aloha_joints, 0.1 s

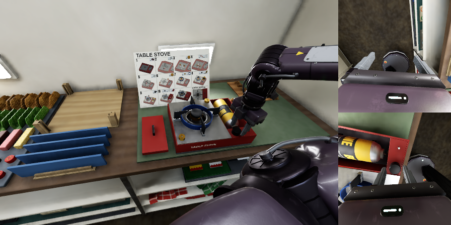R joints 34 132 -47 126 -65 24 26, 251 -493 112, 0 0 -100, -98 21 0, 46. L joints 8 130 -13 117 -68 34 -19, 354 447 163, 0 0 -100, 71 -71 0, 110. Torso joints 623. Base. Head -36 43. Camera 120 -49 539, 59 -43 -68, -59 -81 0
[0.132, 2.272, -0.220, 2.037, -1.180, 0.588, -0.327, 1.00, 0.598, 2.309, -0.818, 2.205, -1.141, 0.424, 0.447, 0.42, 0.623, 0.000, 0.000, 0.000, -0.627, 0.751]

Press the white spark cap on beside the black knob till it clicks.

[0.131, 2.272, -0.218, 2.036, -1.180, 0.588, -0.326, 1.00, 0.586, 2.340, -0.755, 2.158, -1.188, 0.499, 0.405, 0.42, 0.623, 0.000, 0.000, 0.000, -0.627, 0.751]
